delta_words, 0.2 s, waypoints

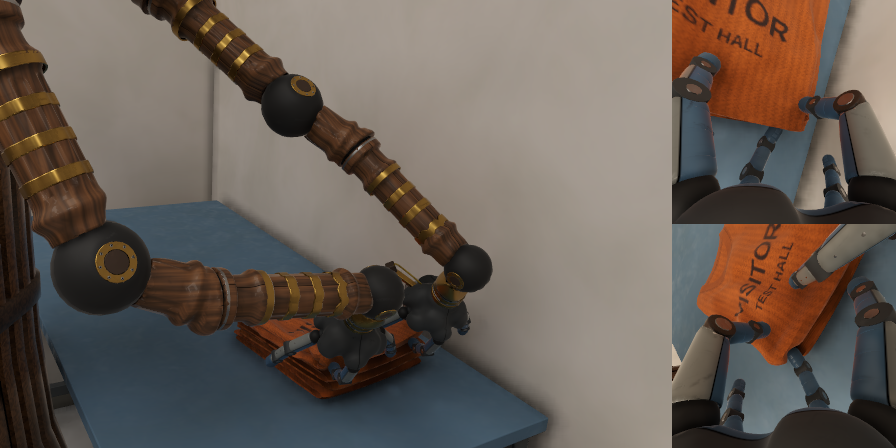R 39 599 1104, -19 74 64, 21 67 -71, 40, tips 0 -40 178, 116 0 177, 0 20 179, -116 0 177. L 202 600 1223, -18 76 62, -22 -65 73, 39, tips 0 42 179, 116 0 177, 0 -17 179, -116 0 177. Base. Camera 1489, 2 30 96, 100 -7 0

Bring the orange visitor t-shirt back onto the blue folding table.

R open 5t500495501i500500500m500500500r500500500 L right 0 open 1t500500500i500500500m500500500r500500500 B500500500
